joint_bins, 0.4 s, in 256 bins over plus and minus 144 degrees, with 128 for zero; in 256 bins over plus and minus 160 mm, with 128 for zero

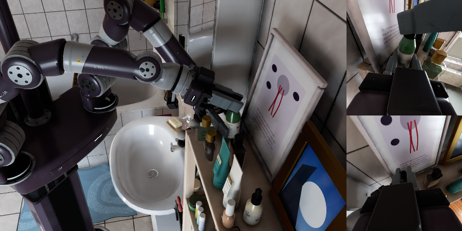R joints -33 7 34 57 -21 15 23, 596 138 1578, 82 43 -38, 46 -89 0, 18. L joints 9 26 -12 124 -51 -54 30, 598 136 1497, 87 -49 -10, -49 -87 -2, 35. Torso joints 987. Camera 815 -447 2066, -42 62 -66, 83 56 0

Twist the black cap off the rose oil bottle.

133 127 130 126 175 131 77 25 128 128 128 128 128 128 128 54 128
